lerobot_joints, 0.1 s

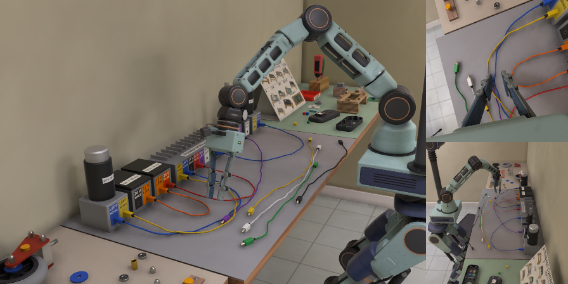R joints -12 43 41 96 -19 34 -32, 430 445 88, 2 38 -93, 100 -5 0, 25. Torso joints 307. Base. Camera -190 1489 661, 48 -81 -33, -86 -50 -3
{"j1.pos": -11.6, "j2.pos": 42.5, "j3.pos": 41.1, "j4.pos": 96.4, "j5.pos": -19.0, "j6.pos": 34.1, "j7.pos": -32.3, "grip.pos": 18, "t1.pos": 307.2, "forward.pos": 0.0, "left.pos": 0.0, "turn_left.pos": 0.0}

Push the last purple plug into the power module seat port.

{"j1.pos": -11.1, "j2.pos": 39.6, "j3.pos": 41.4, "j4.pos": 101.8, "j5.pos": -18.5, "j6.pos": 31.2, "j7.pos": -31.0, "grip.pos": 18, "t1.pos": 307.2, "forward.pos": 0.0, "left.pos": 0.0, "turn_left.pos": 0.0}
